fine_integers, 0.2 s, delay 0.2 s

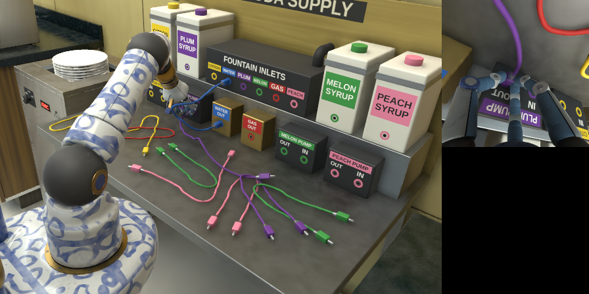R 680 362 55, 53 5 -85, -2 100 5, 7, tips 0 -25 145, 4 2 146, -6 2 148. Base. Camera -226 -590 648, 66 57 -49, 67 -74 4
67971,36243,5458,-147,25829,703,747,0,-2547,14541,356,155,14640,-550,201,14842,0,0,0

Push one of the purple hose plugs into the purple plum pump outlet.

68926,36150,5431,-187,25738,730,3226,0,183,13136,-3003,-1694,11370,3217,-1853,11145,17,3,-1
